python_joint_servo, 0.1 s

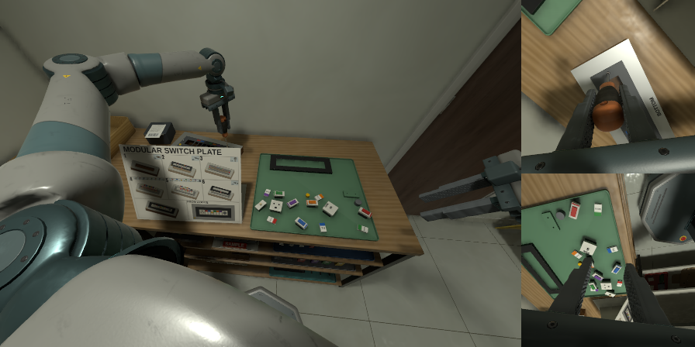R joints 102 63 -97 120 -69 70 -36, 505 -231 283, 0 43 -90, -100 0 0, 46. L joints 97 59 -103 85 -86 84 -78, 635 477 197, 0 0 -100, -97 23 0, 32. Torso joints 771. Base. Head 27 50. Camera 123 35 671, 57 29 -77, 45 -89 0
right.servo_j([1.783, 1.096, -1.687, 2.097, -1.205, 1.216, -0.621])
right.gripper.move(0.046)
left.servo_j([1.699, 1.035, -1.792, 1.492, -1.499, 1.463, -1.357])
left.gripper.move(0.032)
torso.move(0.771)
base.move(0.000, 0.000, 0.000)
head.move(0.471, 0.871)

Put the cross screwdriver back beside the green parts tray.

right.servo_j([1.783, 1.093, -1.687, 2.094, -1.205, 1.216, -0.621])
left.servo_j([1.690, 1.031, -1.789, 1.483, -1.501, 1.459, -1.455])
left.gripper.move(0.023)
